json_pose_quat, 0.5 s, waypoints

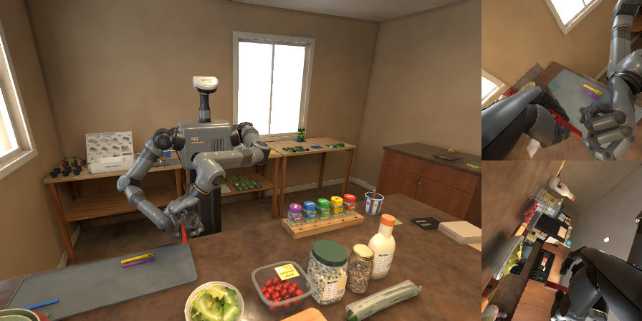R 572 -166 179, 94 -35 1, 33 89 31, 16, tips 18 24 108, 26 68 109, 6 44 74, -13 40 67. L 589 -175 228, 0 0 -100, 11 99 0, 0, tips 16 -35 124, 24 -57 125, 6 -44 64, -13 -42 56. Base. Camera 1308 -195 701, -90 29 -32, 30 95 1
{"right": {"position": [0.572, -0.166, 0.179], "rotation": [0.710, 0.233, 0.664, -0.012], "gripper": 0.016, "thumb": [0.018, 0.024, 0.108], "index": [0.026, 0.068, 0.109], "middle": [0.006, 0.044, 0.074], "ring": [-0.013, 0.040, 0.067]}, "left": {"position": [0.589, -0.175, 0.228], "rotation": [0.001, -0.055, -0.998, 0.000], "gripper": 0.000, "thumb": [0.016, -0.035, 0.124], "index": [0.024, -0.057, 0.125], "middle": [0.006, -0.044, 0.064], "ring": [-0.013, -0.042, 0.056]}, "base": [0.000, 0.000, 0.000]}

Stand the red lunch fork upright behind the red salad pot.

{"right": {"position": [0.537, -0.186, 0.183], "rotation": [0.635, 0.291, 0.714, -0.056], "thumb": [0.017, 0.023, 0.107], "middle": [0.006, 0.044, 0.075]}, "left": {"position": [0.589, -0.175, 0.229], "thumb": [0.018, -0.042, 0.121], "index": [0.023, -0.050, 0.123]}}
